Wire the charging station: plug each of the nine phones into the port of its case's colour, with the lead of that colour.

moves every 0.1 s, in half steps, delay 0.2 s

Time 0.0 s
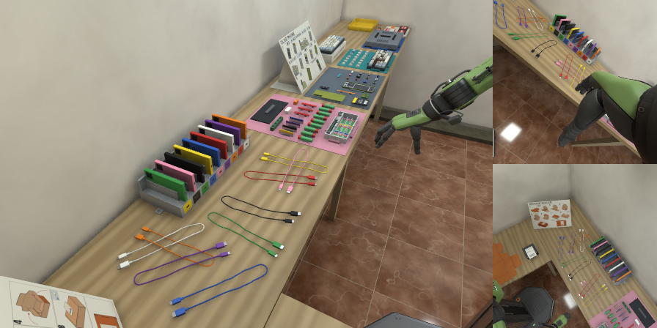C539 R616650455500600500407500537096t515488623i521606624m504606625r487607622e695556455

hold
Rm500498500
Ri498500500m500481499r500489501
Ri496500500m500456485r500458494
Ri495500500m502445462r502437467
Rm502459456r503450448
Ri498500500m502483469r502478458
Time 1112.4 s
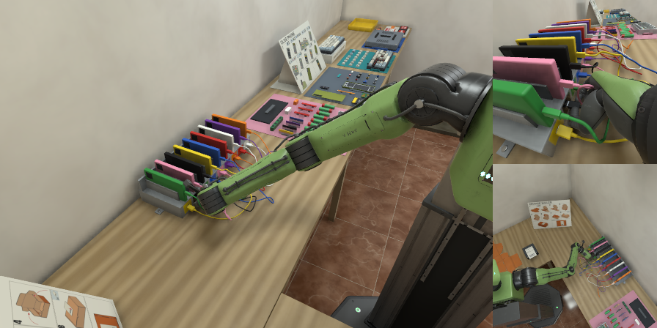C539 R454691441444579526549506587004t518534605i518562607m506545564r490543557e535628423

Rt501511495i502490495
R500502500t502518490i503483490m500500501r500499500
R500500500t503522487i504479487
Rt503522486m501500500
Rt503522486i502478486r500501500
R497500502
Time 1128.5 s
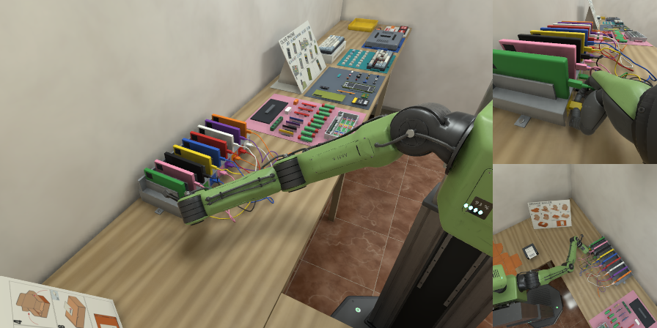C539 R447691431454585527552502585003t514534605i518561609m506545563r490543556e525642416

hold
R490502506500498500500
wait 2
R492502505501498502500
R495502503
R498502501502496503500
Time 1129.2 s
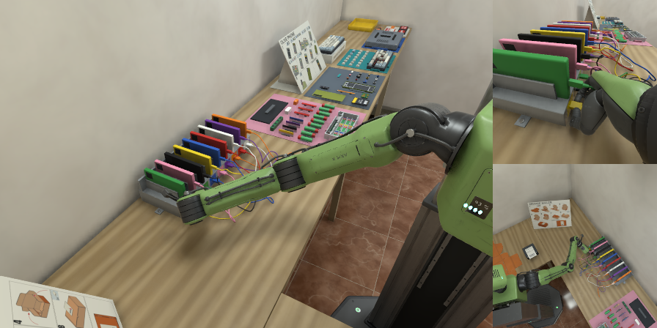C539 R447691431454585527552502585003t514535605i518561609m506545563r490543556e525642416

R501502502502496503500
hold
R500502500
hold
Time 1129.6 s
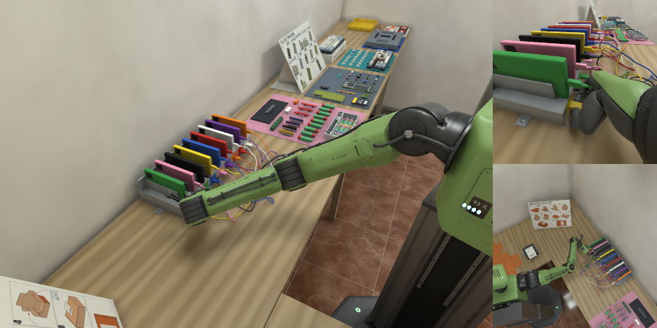C539 R447691431451583527550502586003t515534606i519560609m506545563r490543556e526642418

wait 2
Rt505521487i504478484m500500501
Rt504511494i502487491m500499505r500498504
Rt503500499i500499497m500500506r500498507
Rt502495501i499504499m500498508r500500507
Rt502494501i500505499m500500508r500499506
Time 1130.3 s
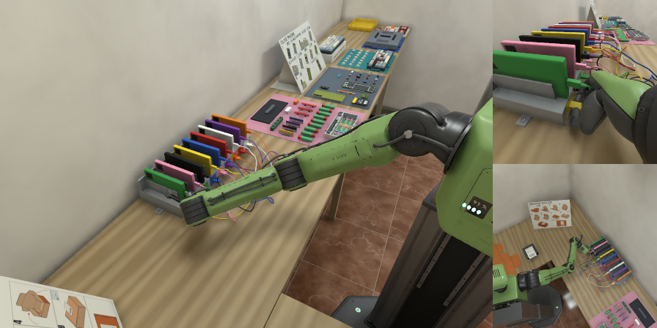C539 R447691431452583527550502586003t516534605i518560609m506544566r490542558e526642418

Rt501494502m500500507
Rt500498500
Rt500501500i500500501m500500503
Rr500500501
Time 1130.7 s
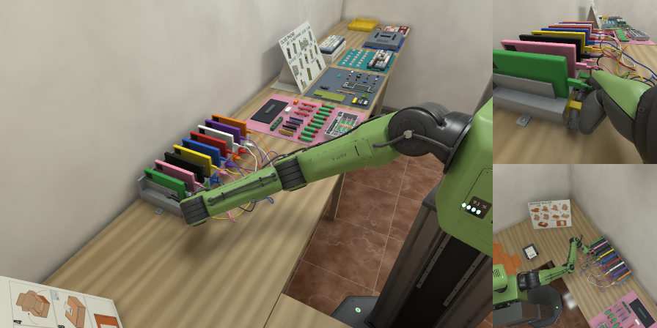C539 R447691431452583526550502586011t518528607i518565607m506544574r490540566e526642418

Ri500499500
hold
Rm499500501
R503500501
R508496497501498502500
R512492493503498501500
R515488490503500501500
